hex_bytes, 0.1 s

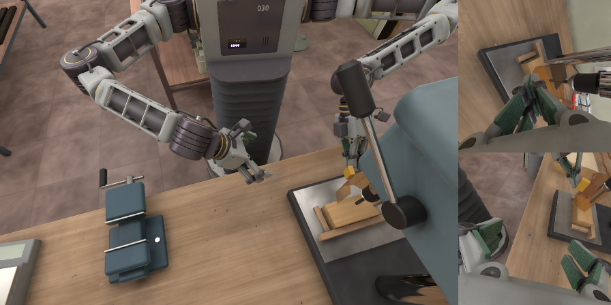R 58 538 296, 65 73 19, 27 1 -96, 112. L 332 558 278, 17 71 -69, 16 -71 -69, 0. Camera 1655, -3 86 51, 100 4 0

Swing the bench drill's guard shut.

7FF8007FF8008008000087B681C81E80381F7E5FFF
